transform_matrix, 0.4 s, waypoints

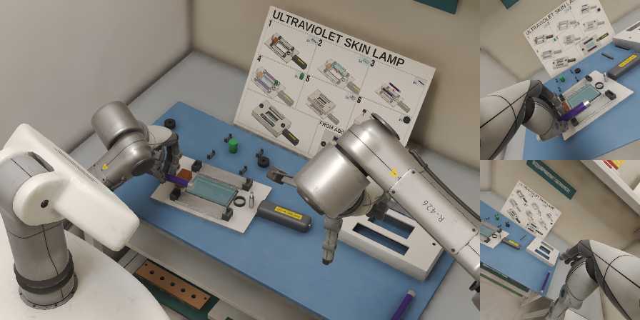R 488 -169 367, 0 0 -100, 100 0 0, 104, tips 9 -10 133, 25 112 135, 7 113 135, -11 113 131. L 599 311 107, 0 -7 -100, -99 -13 1, 10, tips 17 -39 134, 25 -65 135, 6 -65 134, -11 -44 63. Base. Camera -280 -513 1315, 58 42 -70, 60 -80 2
right matrix: 0.000 1.000 -0.002 0.488 1.000 0.000 -0.002 -0.169 -0.002 -0.002 -1.000 0.367; gripper: 0.104; thumb: 0.009 -0.010 0.133; index: 0.025 0.112 0.135; middle: 0.007 0.113 0.135; ring: -0.011 0.113 0.131
left matrix: 0.132 -0.991 0.000 0.599 -0.989 -0.131 -0.066 0.311 0.066 0.009 -0.998 0.107; gripper: 0.010; thumb: 0.017 -0.039 0.134; index: 0.025 -0.065 0.135; middle: 0.006 -0.065 0.134; ring: -0.011 -0.044 0.063
base: 0.000 0.000 0.000

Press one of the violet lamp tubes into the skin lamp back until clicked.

right matrix: 0.000 1.000 -0.001 0.488 1.000 0.000 -0.001 -0.170 -0.001 -0.001 -1.000 0.367
left matrix: 0.187 -0.982 0.016 0.633 -0.977 -0.187 -0.102 0.243 0.103 0.004 -0.995 0.078; gripper: 0.000; thumb: 0.018 -0.057 0.127; index: 0.024 -0.055 0.131; middle: 0.006 -0.056 0.131; ring: -0.011 -0.046 0.060
